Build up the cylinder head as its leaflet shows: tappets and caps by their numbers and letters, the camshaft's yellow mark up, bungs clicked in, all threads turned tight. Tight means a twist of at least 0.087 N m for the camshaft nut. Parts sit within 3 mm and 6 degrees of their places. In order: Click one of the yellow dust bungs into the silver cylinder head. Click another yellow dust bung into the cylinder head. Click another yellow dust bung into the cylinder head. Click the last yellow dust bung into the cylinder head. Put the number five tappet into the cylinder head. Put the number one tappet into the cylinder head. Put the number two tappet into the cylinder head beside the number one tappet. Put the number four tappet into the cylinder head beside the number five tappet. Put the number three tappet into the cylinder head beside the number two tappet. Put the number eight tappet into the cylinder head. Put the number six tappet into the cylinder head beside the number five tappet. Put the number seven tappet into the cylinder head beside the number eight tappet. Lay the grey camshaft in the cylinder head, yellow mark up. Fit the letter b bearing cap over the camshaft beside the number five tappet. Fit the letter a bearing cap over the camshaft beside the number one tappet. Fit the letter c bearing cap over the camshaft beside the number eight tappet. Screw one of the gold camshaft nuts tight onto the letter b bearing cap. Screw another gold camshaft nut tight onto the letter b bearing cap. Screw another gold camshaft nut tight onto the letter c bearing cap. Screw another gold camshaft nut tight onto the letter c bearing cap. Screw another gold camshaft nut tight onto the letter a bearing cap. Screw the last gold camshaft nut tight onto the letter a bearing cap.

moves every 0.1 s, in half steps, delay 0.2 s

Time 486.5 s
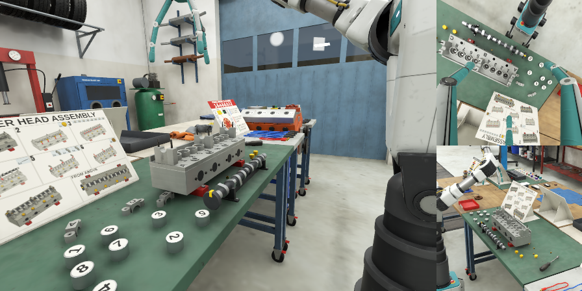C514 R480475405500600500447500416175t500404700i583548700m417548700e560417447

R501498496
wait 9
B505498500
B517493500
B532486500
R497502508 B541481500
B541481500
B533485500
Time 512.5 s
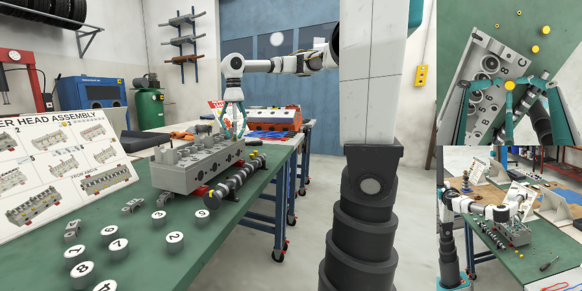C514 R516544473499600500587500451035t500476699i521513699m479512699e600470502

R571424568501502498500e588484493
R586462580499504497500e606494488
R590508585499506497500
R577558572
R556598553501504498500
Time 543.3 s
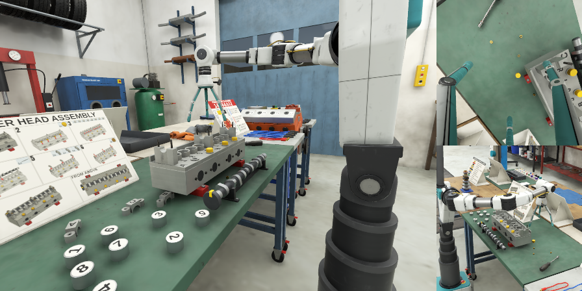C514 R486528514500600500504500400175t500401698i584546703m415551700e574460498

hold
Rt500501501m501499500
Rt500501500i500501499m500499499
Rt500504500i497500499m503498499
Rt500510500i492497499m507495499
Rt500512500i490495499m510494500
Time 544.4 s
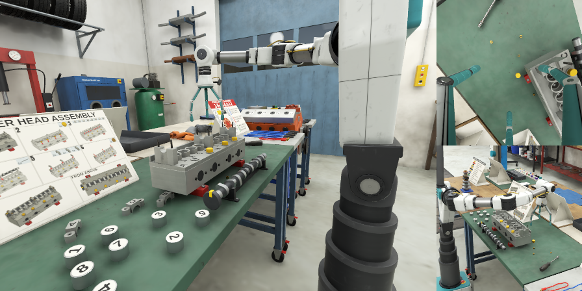C514 R486528514500600500504500400148t500420700i570541700m431540700e574460498

Rt500512500i490494500m510495500
Rt500512500i490494500m510495500
Rt500512500i490494500m510494500
Rt500512500i490494500m510494500
Rt500512500i490494500m510494500
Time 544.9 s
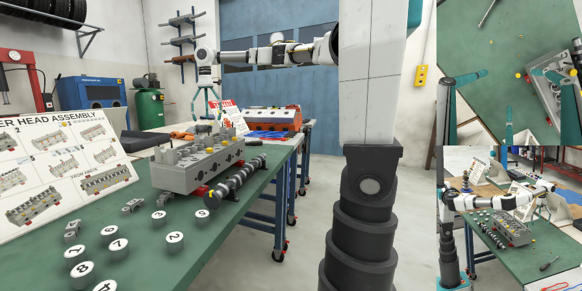C514 R486528514500600500504500400110t500440700i554531700m446531700e574460498

Rt500512500i490494500m510494500
Rt500512500i490494500m510494500
Rt500512500i489494500m510494500
Rt500512500i489494500m511494500
Rt500512500i489494500m511494500
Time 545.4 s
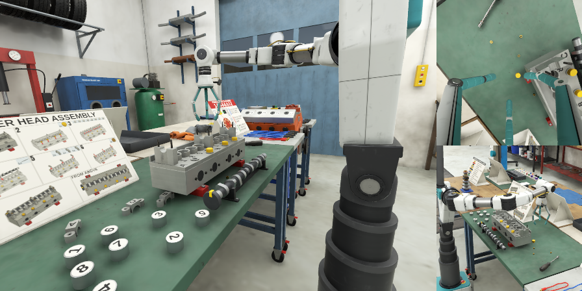C514 R486528514500600500504500400072t500460700i538522700m462522700e574460498

Rt500505500i489494500m511494500
Rt500505500i495497500m509495500
Rt500504500i495497500m505497500
Rt500504499i496498499m504498499
Rt500512496i485491495m514492495
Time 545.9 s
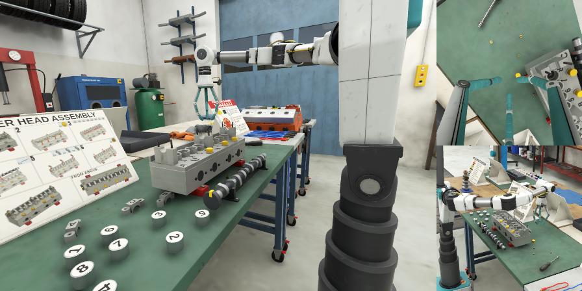C514 R486528514500600500504500400038t500475700i522513700m478513700e574460498

Rt500500501i499499500m501500500
Rt500497501
Rt500494502i507504503
Rm497501501
hold
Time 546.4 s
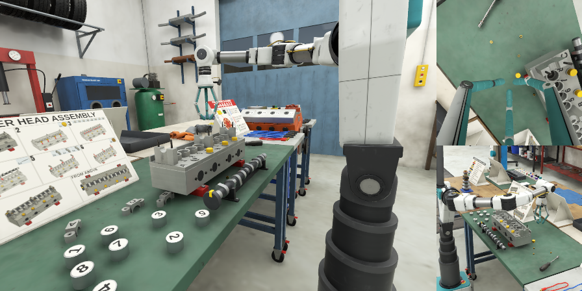C514 R486528514500600500504500400026t500480699i516509699m484510699e574460498

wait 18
R501492498500498500500
R498474496500492500500
R493452493500484500500
R470440476500466500500
R454448460500448500500
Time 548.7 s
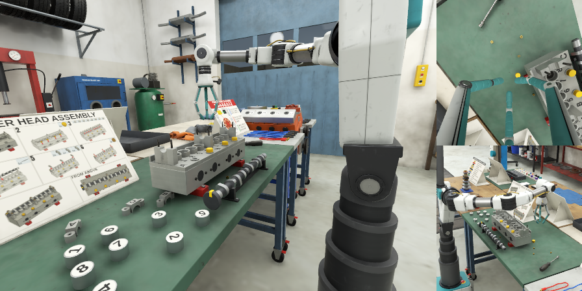C514 R486526514500600500506500400030t500478699i519511700m481511700e574460498

R460508452500430500500
R484578456500420500500
R511632464500416500500
R526648471500416500500
R531646475500424500500
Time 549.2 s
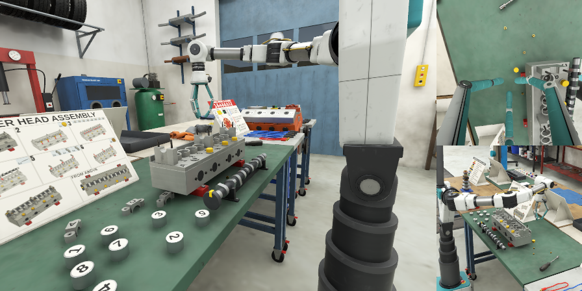C514 R479527507500600500548500413030t500478699i519511700m481511700e567459496

R531636478500436500500e527556510
R525608480499458502500e522542507
R519576486499476502500
R511542490
hold
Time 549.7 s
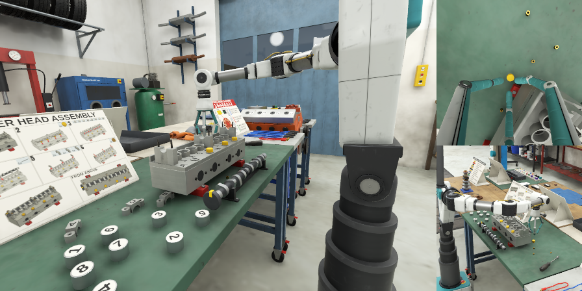C514 R485556503501600500583499445030t500478699i519511700m481511700e573471499

hold
hold
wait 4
R501520498502502501500t500497500i502502500m498501500
R501542498
R502558497t500498500i502501500m498501500
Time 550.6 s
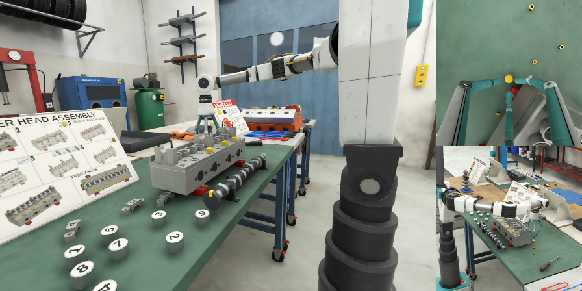C514 R486560502500600499585500447030t500478699i519511700m481511700e574474499

R499556497
R501538496
hold
hold
hold
